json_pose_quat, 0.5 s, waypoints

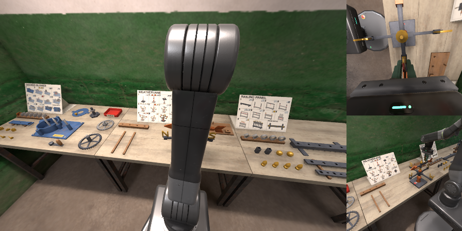R 442 -93 292, 1 1 -100, 100 6 1, 12. Base. Head 7 38. Camera -83 10 736, 79 10 -61, 12 -99 0
{"arm": {"position": [0.442, -0.093, 0.292], "rotation": [0.001, 0.685, 0.728, 0.006], "gripper": 0.012}, "base": [0.000, 0.000, 0.000], "head": [0.124, 0.655]}

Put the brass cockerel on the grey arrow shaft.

{"arm": {"position": [0.442, -0.093, 0.304], "rotation": [-0.001, 0.685, 0.728, 0.008], "gripper": 0.024}, "head": [0.122, 0.656]}
